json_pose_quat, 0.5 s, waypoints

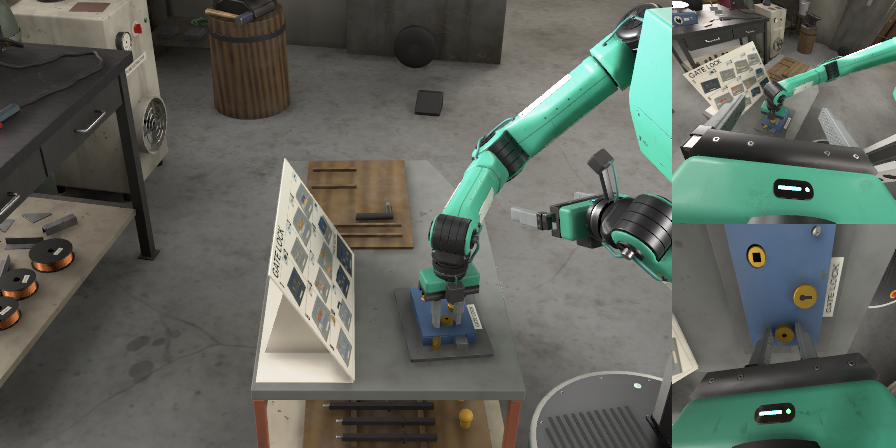R 581 71 53, -1 0 -100, -100 -7 1, 34. L 498 285 449, 25 -89 -37, -97 -26 -4, 110. Base. Camera 996 1310 1152, -13 -82 -56, -99 16 -1
{"right": {"position": [0.581, 0.071, 0.053], "rotation": [0.002, 0.730, -0.683, -0.002], "gripper": 0.034}, "left": {"position": [0.498, 0.285, 0.449], "rotation": [0.329, 0.648, -0.513, 0.456], "gripper": 0.110}, "base": [0.000, 0.000, 0.000]}

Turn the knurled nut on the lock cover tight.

{"right": {"position": [0.581, 0.072, 0.055], "rotation": [-0.003, 0.871, -0.492, -0.003]}, "left": {"rotation": [0.328, 0.648, -0.514, 0.456]}}
